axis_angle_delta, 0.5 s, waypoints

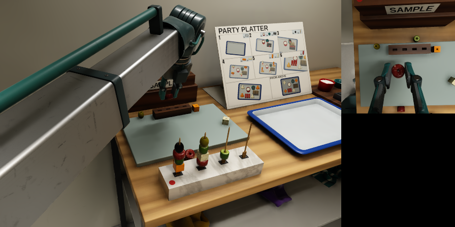R 666 -595 125, 41 0 -91, -1 -100 0, 26. Base. Camera 70 -347 442, 79 -34 -52, -38 -92 3

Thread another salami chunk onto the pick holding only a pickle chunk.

position: -12.7 -2.7 4.5; rotation: -0.01 -1.00 0.00 19.0; gripper: 2.1
base: 0.0 0.0 0.0
